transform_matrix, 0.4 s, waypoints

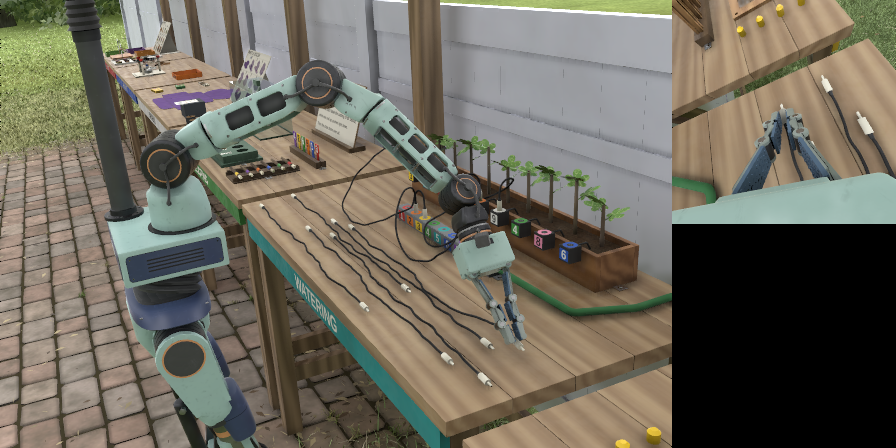R 520 -527 911, 0 -63 -78, -99 11 -9, 10. Base. Camera -160 -1485 1595, 32 88 -36, 92 -38 -9
matrix: -0.143 -0.990 -0.004 0.520 -0.767 0.114 -0.631 -0.527 0.625 -0.087 -0.776 0.911; gripper: 0.010
base: 0.000 0.000 0.000

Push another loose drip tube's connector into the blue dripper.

matrix: -0.469 -0.879 0.083 0.539 -0.816 0.396 -0.422 -0.497 0.338 -0.265 -0.903 0.984; gripper: 0.000
